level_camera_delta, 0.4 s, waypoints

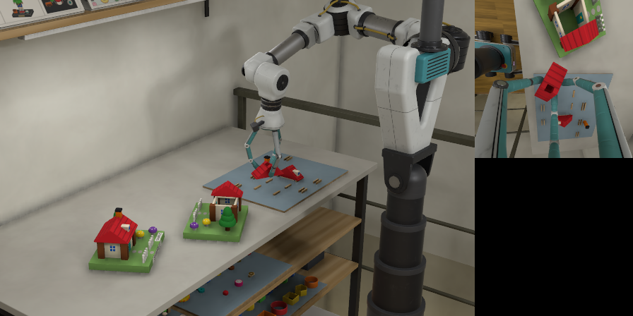R 87 865 2081, -5 99 12, -42 -13 90, 37, tips 0 -31 199, 17 12 198, -18 12 198. Base. Camera 1001, 0 37 93, 100 0 0

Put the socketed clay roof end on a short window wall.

R401497415488558498483t500513497i491493497m508494498 B500500500
